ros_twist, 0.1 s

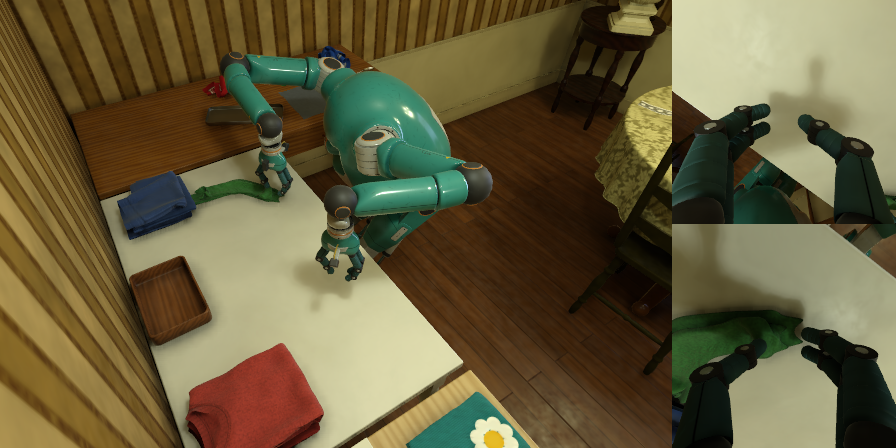R 371 64 45, 4 -5 -100, -73 68 -6, 38, tips 0 -28 145, 12 27 146, -12 27 146. L 285 500 102, 0 -1 -100, 85 -52 1, 30, tips 0 24 146, 12 -23 146, -12 -23 147. Base. Camera 492 1160 958, -20 -68 -71, -96 29 -1

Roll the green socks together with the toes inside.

right_twist: {linear: {x: -0.005, y: 0.003, z: -0.044}, angular: {x: 0.00, y: 0.00, z: 0.00}}
right_gripper: {position: 0.038}
right_thumb: {thumb_x: 0.000, thumb_y: 0.000, thumb_z: 0.000}
right_index: {index_x: 0.000, index_y: 0.000, index_z: 0.000}
right_middle: {middle_x: 0.000, middle_y: 0.000, middle_z: 0.000}
left_twist: {linear: {x: 0.000, y: 0.000, z: 0.000}, angular: {x: 0.00, y: 0.00, z: 0.00}}
left_gripper: {position: 0.030}
left_thumb: {thumb_x: 0.000, thumb_y: 0.000, thumb_z: 0.000}
left_index: {index_x: 0.000, index_y: 0.000, index_z: 0.000}
left_middle: {middle_x: 0.000, middle_y: 0.000, middle_z: 0.000}
cmd_vel: {linear: {x: 0.000, y: 0.000}, angular: {z: 0.00}}
